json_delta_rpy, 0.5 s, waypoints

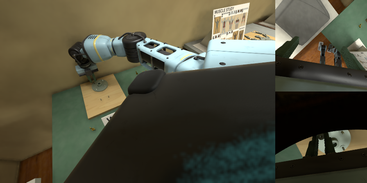R 652 -351 44, 1 0 -100, -56 -83 0, 16. L 303 222 381, 25 1 -97, 0 -100 -1, 110. Base. Head -62 52. Camera 162 -66 534, 29 -54 -79, -88 -47 0

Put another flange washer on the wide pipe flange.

{"right": {"position": {"x": -6.2, "y": 4.6, "z": -2.0}, "rotation": {"roll": -4.6, "pitch": -5.8, "yaw": 0.3}, "grip": 0.12}, "base": {"forward": -0.1, "left": 0.0, "turn_left": 0.0}}
